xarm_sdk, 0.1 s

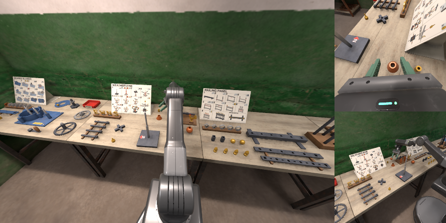R 746 176 128, -28 69 -67, 93 37 0, 57. Base. Head 7 38. Camera -80 11 737, 79 10 -61, 12 -99 0
arm.set_servo_cartesian([746.0, 176.2, 127.9, -179.7, -47.9, 111.6])
arm.set_gripper_position(439)
base.move(0.0, 0.0, 0.0)
head.move(7.1, 37.5)

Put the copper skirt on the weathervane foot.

arm.set_servo_cartesian([750.0, 173.9, 123.6, -179.8, -47.9, 111.6])
head.move(7.0, 37.6)
